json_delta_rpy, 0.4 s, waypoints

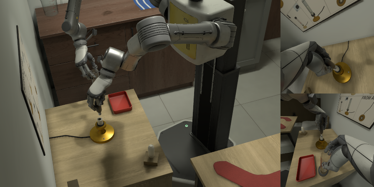R 522 -189 188, -32 34 -88, 73 68 0, 34, tips 14 25 134, 25 75 136, 6 75 135, -11 46 61. L 603 32 186, 0 -2 -100, -95 -32 1, 20, tips 16 -32 134, 25 -69 135, 7 -68 136, -11 -47 60. Base. Camera 984 1162 1228, -36 -68 -64, -86 50 -5

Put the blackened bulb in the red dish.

{"right": {"position": {"x": -0.1, "y": 0.4, "z": 0.0}, "rotation": {"roll": 0.0, "pitch": 0.1, "yaw": 0.3}, "grip": 0.19, "thumb": {"thumb_x": -1.0, "thumb_y": 22.0, "thumb_z": -6.0}, "index": {"index_x": -0.5, "index_y": -10.8, "index_z": -2.5}, "middle": {"middle_x": 0.5, "middle_y": -10.6, "middle_z": -3.5}, "ring": {"ring_x": 0.0, "ring_y": -0.7, "ring_z": 0.4}}, "left": {"position": {"x": -51.7, "y": -42.1, "z": 3.3}, "rotation": {"roll": -9.8, "pitch": -1.2, "yaw": -9.4}, "grip": 0.05, "thumb": {"thumb_x": 0.0, "thumb_y": -19.9, "thumb_z": -6.5}, "index": {"index_x": -1.4, "index_y": 8.5, "index_z": -3.0}, "middle": {"middle_x": -0.9, "middle_y": 9.4, "middle_z": -4.3}, "ring": {"ring_x": 0.0, "ring_y": -0.1, "ring_z": -0.2}}, "base": {"forward": -0.1, "left": -0.1, "turn_left": 0.0}}
